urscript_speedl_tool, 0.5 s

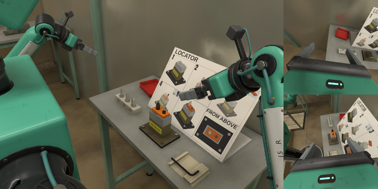R 155 279 481, -41 60 69, 82 -9 56, 110. L -238 344 930, 65 62 44, 58 -3 -82, 110. Base. Camera 1442, 0 53 85, 100 0 0

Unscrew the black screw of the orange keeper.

speedl(in_tool([-0.004, -0.003, -0.006, 0.00, 0.01, 0.00]), a=5) # right
rq_move(0) # right
speedl(in_tool([0.001, 0.006, -0.004, 0.00, 0.00, 0.00]), a=5) # left
rq_move(0) # left
set_base([-0.074, -0.206, 0.132])
